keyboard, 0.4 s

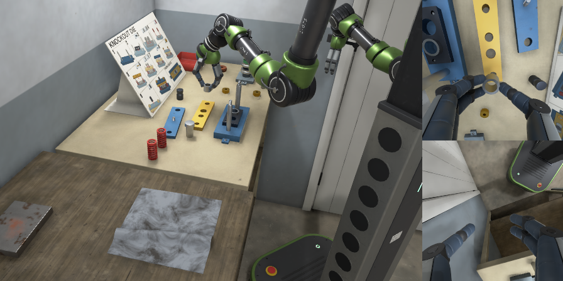R 532 565 1418, 0 100 0, -50 0 -87, 60, tips 0 -39 145, 12 38 146, -12 38 146. L 8 569 1217, 0 100 0, -91 0 41, 20, tips 0 18 144, 12 -20 146, -12 -18 146. Base. Camera 671, 2 56 83, 100 -4 0

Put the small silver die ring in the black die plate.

L> d59 f3 s84 q1 x15
